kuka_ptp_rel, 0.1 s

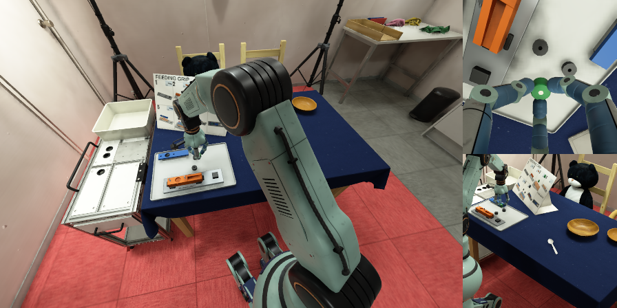R joints -8 32 86 -2 52 27, 535 77 95, 0 1 -100, 95 -31 0, 19, tips 0 -16 146, 16 9 146, -15 9 146. Torso joints 164. Camera 47 173 678, 55 -31 -78, -48 -87 0

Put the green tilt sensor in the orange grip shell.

PTP_REL {A1 -2.43, A2 -1.14, A3 1.40, A4 -1.00, A5 -0.45, A6 2.64}
GRIP(4.2)
